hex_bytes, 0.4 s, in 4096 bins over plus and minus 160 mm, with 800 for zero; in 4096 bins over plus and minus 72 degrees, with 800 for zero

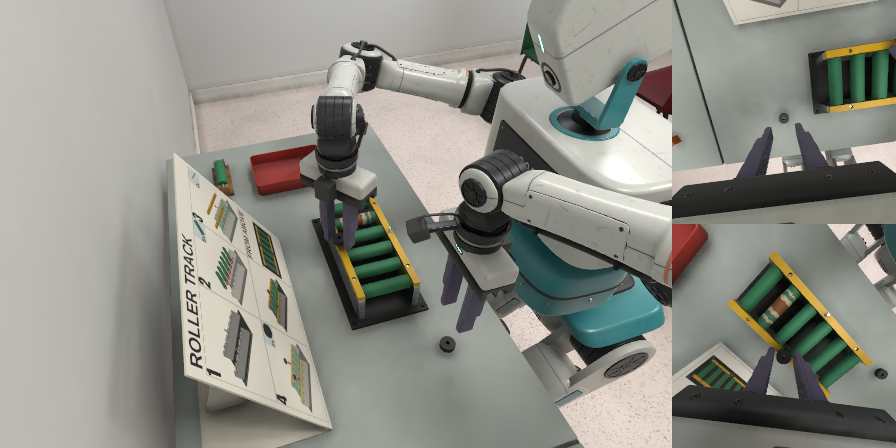R -9 606 588, 0 100 0, 80 0 -59, 34. L 175 585 403, 0 100 0, -28 0 96, 42. Base. Camera 1495, -2 70 72, 100 3 0

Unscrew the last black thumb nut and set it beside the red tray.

7FE7FC8017FF7FE9EABB0800800800800800800ACC800800800
